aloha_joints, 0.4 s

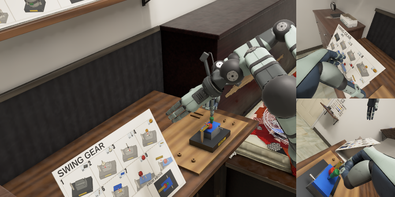R joints 129 34 26 98 -21 -45 -79, 475 -87 136, -9 33 -94, 2 94 33, 0, tips 20 39 69, 14 44 106, 5 37 64, -8 33 59. L joints 170 40 55 127 81 -10 77, 454 235 342, 65 -37 -66, -30 -93 23, 81, tips 13 10 103, 18 -89 104, 3 -89 105, -11 -90 102. Torso joints 646. Base. Camera 17 1098 882, 48 -74 -47, -86 -51 -7
[2.966, 0.693, 0.962, 2.221, 1.407, -0.183, 1.337, 1.00, 0.013, 0.010, 0.103, 0.018, -0.089, 0.104, 0.003, -0.089, 0.105, -0.011, -0.090, 0.102, 2.253, 0.591, 0.453, 1.706, -0.362, -0.785, -1.372, 0.00, 0.020, 0.039, 0.069, 0.014, 0.044, 0.106, 0.005, 0.037, 0.064, -0.008, 0.033, 0.059, 0.646, 0.000, 0.000, 0.000]

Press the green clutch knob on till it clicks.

[2.966, 0.693, 0.961, 2.221, 1.407, -0.183, 1.337, 1.00, 0.013, 0.010, 0.103, 0.018, -0.089, 0.104, 0.003, -0.089, 0.105, -0.011, -0.090, 0.102, 2.242, 0.593, 0.444, 1.708, -0.366, -0.778, -1.387, 0.00, 0.018, 0.037, 0.067, 0.014, 0.041, 0.105, 0.005, 0.037, 0.063, -0.008, 0.034, 0.056, 0.646, 0.000, 0.000, 0.000]
